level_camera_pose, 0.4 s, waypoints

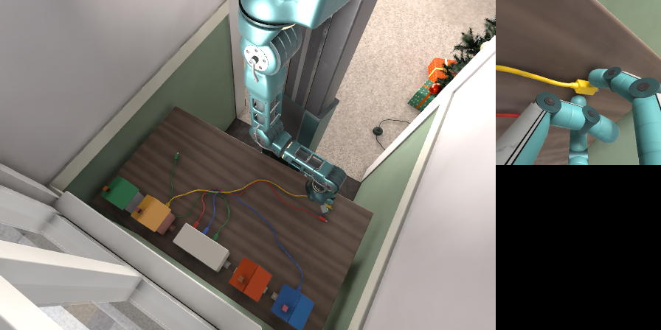R 296 1069 314, 37 91 -20, 80 -42 -43, 32, tips 0 30 107, 19 11 152, -19 11 152. Base. Camera 1083, 0 91 41, 100 1 0
R574767328537591480580458457032t500500500i500500500m500500500 B500500500

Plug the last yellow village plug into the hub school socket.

R574767328537591480580458457021t500500499i493496501m507496501
